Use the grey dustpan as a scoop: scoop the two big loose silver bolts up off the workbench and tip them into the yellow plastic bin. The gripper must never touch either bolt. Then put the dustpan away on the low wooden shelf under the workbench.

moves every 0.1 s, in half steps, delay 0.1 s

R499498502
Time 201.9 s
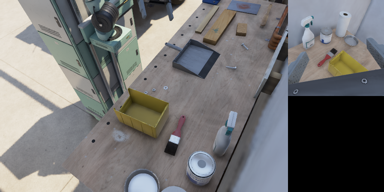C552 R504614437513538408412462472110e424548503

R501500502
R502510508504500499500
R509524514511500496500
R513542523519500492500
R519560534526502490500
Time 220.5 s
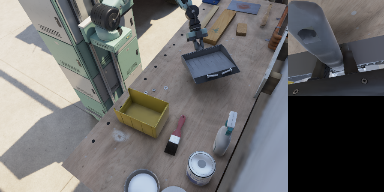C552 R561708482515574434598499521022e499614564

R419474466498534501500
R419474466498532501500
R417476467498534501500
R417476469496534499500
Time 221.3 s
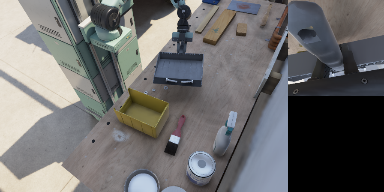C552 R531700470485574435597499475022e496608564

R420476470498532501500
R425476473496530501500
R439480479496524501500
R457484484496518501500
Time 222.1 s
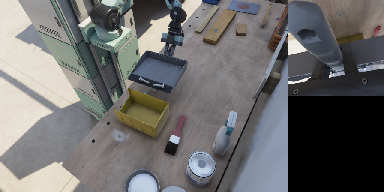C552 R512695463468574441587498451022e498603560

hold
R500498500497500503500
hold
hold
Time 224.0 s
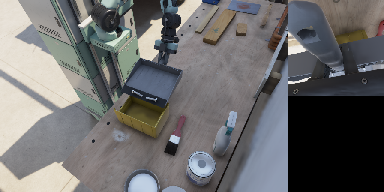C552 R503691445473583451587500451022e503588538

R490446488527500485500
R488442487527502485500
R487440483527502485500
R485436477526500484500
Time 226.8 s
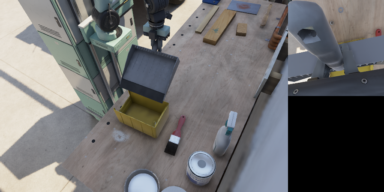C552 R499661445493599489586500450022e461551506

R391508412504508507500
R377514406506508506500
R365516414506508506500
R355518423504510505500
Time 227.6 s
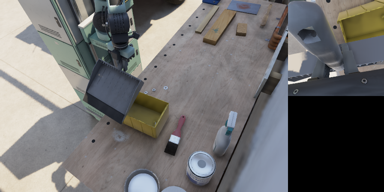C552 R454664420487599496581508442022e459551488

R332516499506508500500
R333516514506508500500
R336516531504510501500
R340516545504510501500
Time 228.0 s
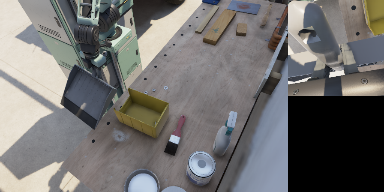C552 R420668419488599503578511438022e452553474

R358514554504508499500
R375512557504506499500
R410508546502504499500
R441504533
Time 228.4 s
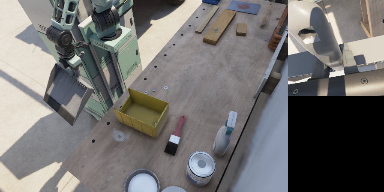C552 R397671427490599506575511435022e445553468

R471502515501502502500
hold
R499498502
hold
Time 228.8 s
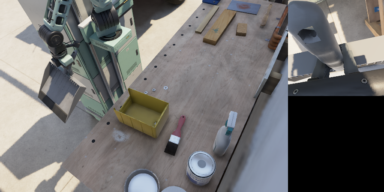C552 R389672431490599507574512434022e442554465

hold
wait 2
R500500500
R500506500e505512496
R499514502e503520497
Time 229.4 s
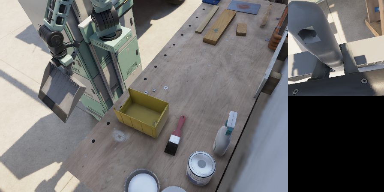C552 R389672431490599507574512434022e442554465

R499524502e502530501
R499530502e499534502
R501538502e500542500
R501544502e499544496
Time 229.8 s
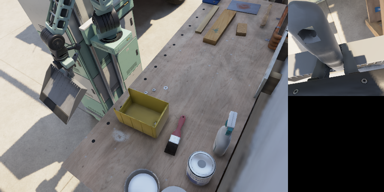C552 R389677431490599507574512434022e443559465

R501550502e500548492
R499550502e498548494
R499546502e499548498
R499542502e499546502
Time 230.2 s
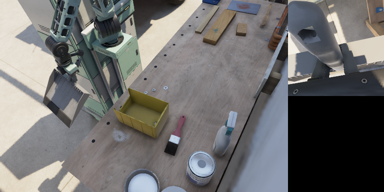C552 R389686431490599507574512434022e443567463

R501542502e499546502
R501542502e499546502
R501542502e499546502
R499542502e500546500
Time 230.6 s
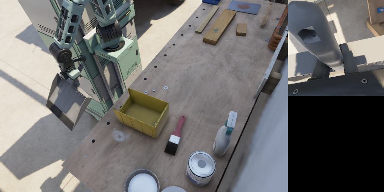C552 R389695431490599507574512434022e442576463

R499542502e500544500
R499542502e500544500
R501540502e499544502
R501540502e499544502
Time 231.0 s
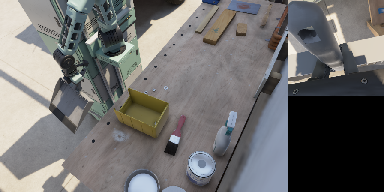C552 R389704431490599507574512434022e442584463

R501538502e500544506
R501542502e499546502
R500542500e501546502
R498544501e500546500
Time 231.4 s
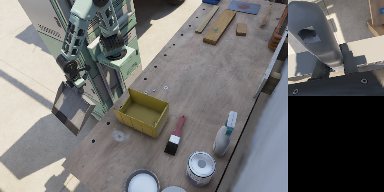C552 R389712431490599507574512434022e442593463

R499542502e499546502
R501542502e499546502
R501542502e501546502
R501542502e501546502
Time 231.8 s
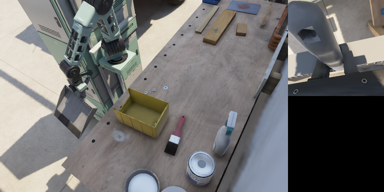C552 R389721431490599507574512434022e442603463

R499542502e499546502
R501542502e499546502
R500540500e499546502
R500538500e499544504
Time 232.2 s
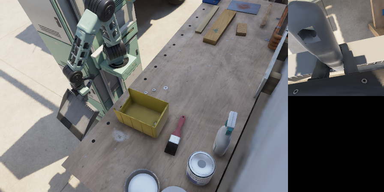C552 R389729431490599507574512434022e442610463

R499542502e499546502
R499544502e500546500
R501542502e500546500
R501542502e501544502
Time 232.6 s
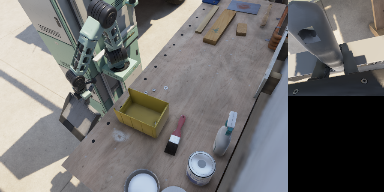C552 R389737431490599507574512434022e442618463

R501540502e499544502
R499540502e499544502
R498540501e498544501
R500538500e499544502
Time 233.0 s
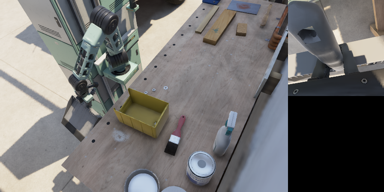C552 R389745431490599507574512434022e442626463

R501540502e501544502
R501540502e501544504
R499542502e499546502
R500538500e499544504
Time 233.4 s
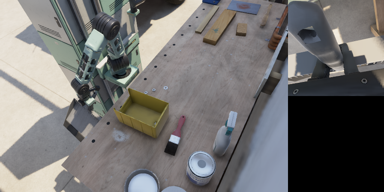C552 R389753431490599507574512434022e443634463

R501532502e500542508
R501526502e500536513
R501518502e499526509
R500508500e499516504
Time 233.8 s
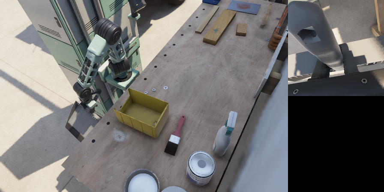C552 R389760431490599507574512434022e443642464

hold
hold
hold
R494502506499492498500
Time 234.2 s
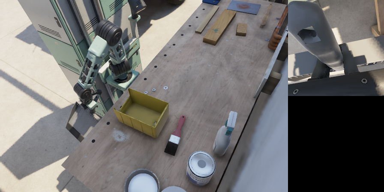C552 R389762431490599507574512434022e443644465

R487506512501484496500
R477512520501470491500
R472518523501460489500
R470522526500452487500
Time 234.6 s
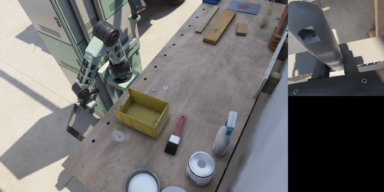C552 R386764433494600507583509444022e439644464

R474524525498450488500
R481524520498450488500
R487526519496450489500
R496528514495450485500
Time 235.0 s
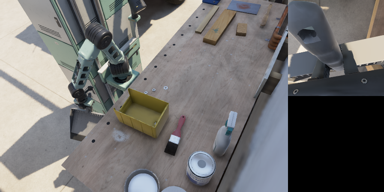C552 R382769437501600506597501474022e430645462

R503528510493450483500
R512528505492450481500
R519528500492452480500
R527528498493456477500
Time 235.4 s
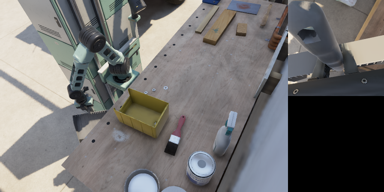C552 R382774439511599504599489507022e422647460

R528522496493462477500
R524516497495470483500
R516510499496480489500
R508504500
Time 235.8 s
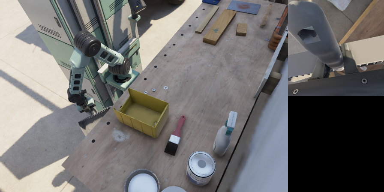C552 R387779438523597505592477531022e415650456

R504500501497498497500
hold
hold
R501496502499500498500
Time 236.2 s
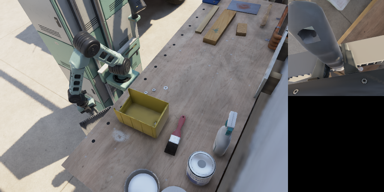C552 R388779438525597505591475533022e414650456

hold
hold
hold
R501504504499492498500
R504512507499482498500
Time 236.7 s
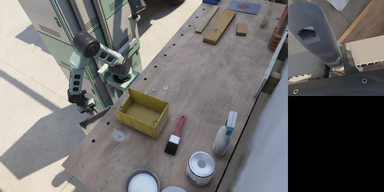C552 R388779438525597505591475533022e414650456

R510524512501468496500
R513532515501456496500
R517538516498450494500
R519540513498446492500
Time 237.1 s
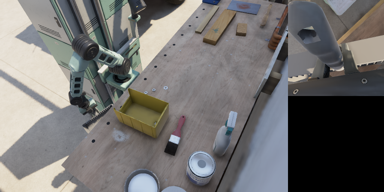C552 R389784440526596511583472548022e412653452

R524540511495448491500
R528540508495446489500
R533538507492448488500
R535538504491448486500
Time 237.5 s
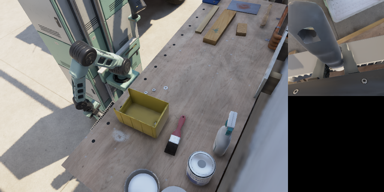C552 R393792442525595518560470574022e408657447

R540538500491450484500
R542536500492450481500
R549536497491450478500
R551534495492454473500e474538470
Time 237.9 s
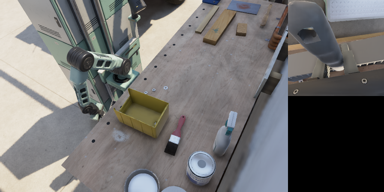C552 R401800442527593523528470591022e404663442

R554534492491454471500e472542471
R556532491493456469500e472546469
R558528491494460468500e470546471
R553524490497464470500e473546473
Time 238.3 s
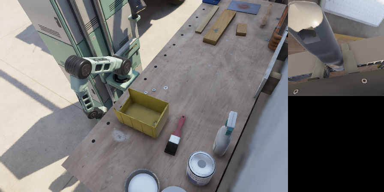C552 R411807441535589528494472596022e399670436

R541518492497474476500
R528510496497484484500
R515502500
hold
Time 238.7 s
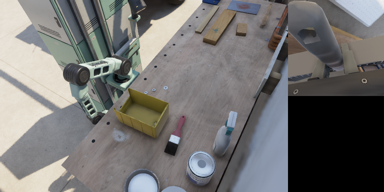C552 R419811439543584534472477593022e395677432

R501498502501500498500
hold
hold
hold
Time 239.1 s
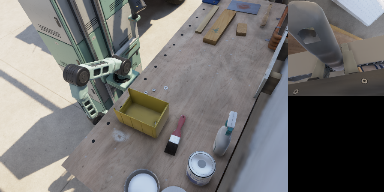C552 R419811439544583534471477593022e395678432

R500496500501500498500
R502500499
R513514496
R527534492497504497500
R547558483496506495500
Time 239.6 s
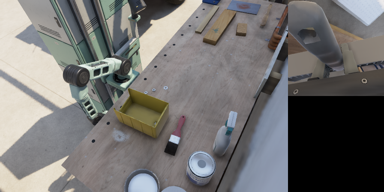C552 R420812438544583534471477593022e395679431

R560578477493510492500
R571590472493510492500
R573592471491512492500
R575592471491512492500
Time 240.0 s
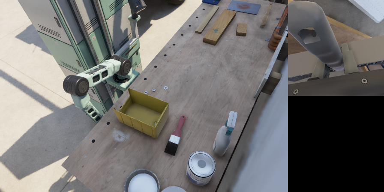C552 R430826434548583529475481595022e390693425

R577592472491512492500
R579592472491510492500
R579590472491510492500
R581590471491510492500
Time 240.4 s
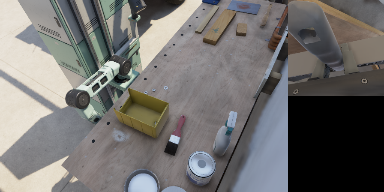C552 R445844429553582521482487597022e386715419

R581590471492510494500
R583588470492510494500
R583586470492510494500
R576576475492510494500
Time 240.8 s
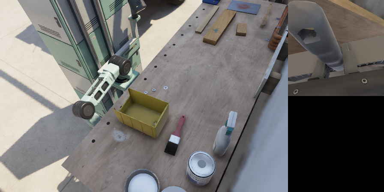C552 R460861423556582513488492599022e387738417

R566566478492508494500
R555552483493506496500
R548544485494504495500
R540534488495504497500
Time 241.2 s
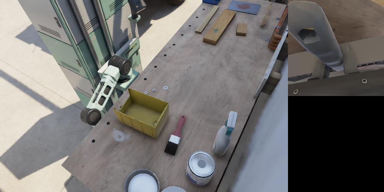C552 R473875419559581506493497600022e391756417

R530526489
R517514495497502497500
R508504498
hold
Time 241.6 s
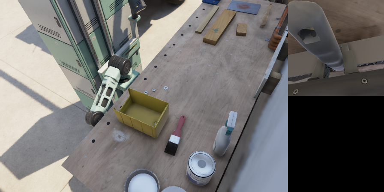C552 R479881417559580503495499600022e395764418

hold
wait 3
R500496500
R502494499
hold
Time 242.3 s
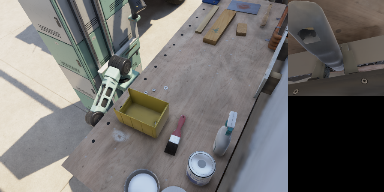C552 R479881417560580503495500600022e394764418

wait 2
R501498502
R499502502500500500500
R498508501
R498510501499500502500
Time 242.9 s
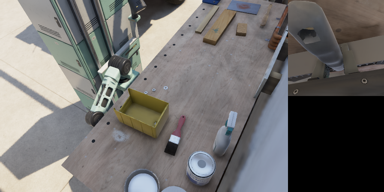C552 R479881417560580503495500600022e394764418

R500510500
R500510500499500502500
R500510500
R501510502
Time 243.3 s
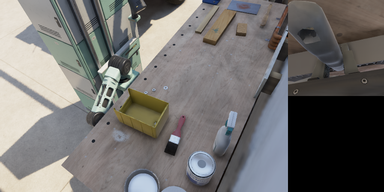C552 R479884417557582502495500600022e396766418

R501510502500500500500
R501510502
R500510500500500500500
R500510500
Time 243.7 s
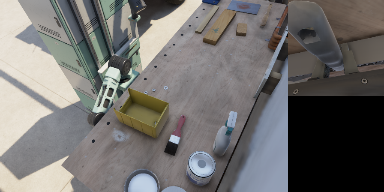C552 R479886417557582503495500600022e397767418

R500510500
R500496500
hold
hold
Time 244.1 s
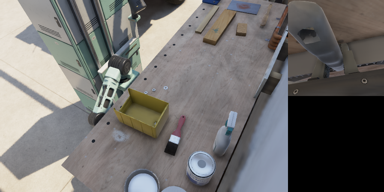C552 R479887417557582503495500600022e397768418

R501498502
hold
hold
R500498500500500500522
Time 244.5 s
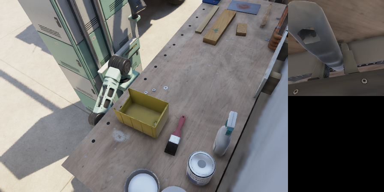C552 R479887417557582503495500600022e398768418

hold
hold
R499498502500500500500
R498498501500500500508
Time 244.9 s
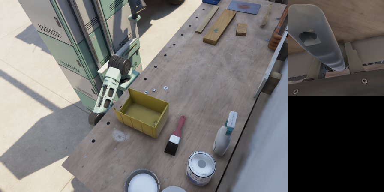C552 R479887417556583503495500600044e398768418

R492488500
R483474499500500500518
R468450499
R456430499500500500519
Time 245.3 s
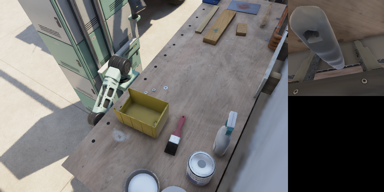C552 R478885417556583503495500600070e397766418

R445418498
R441414499500500500516
R444416500
R448420499500500500505
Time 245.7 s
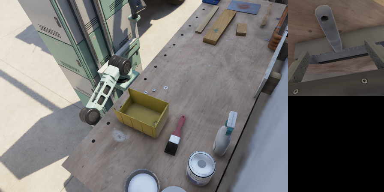C552 R468871416556583502495500600105e388751418

R460436500
R472458498
R485478500
hold
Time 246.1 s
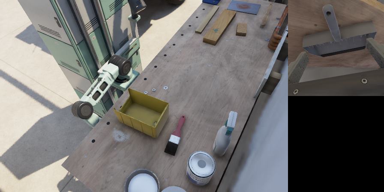C552 R460859416556583502496500600110e382738420

hold
hold
hold
hold
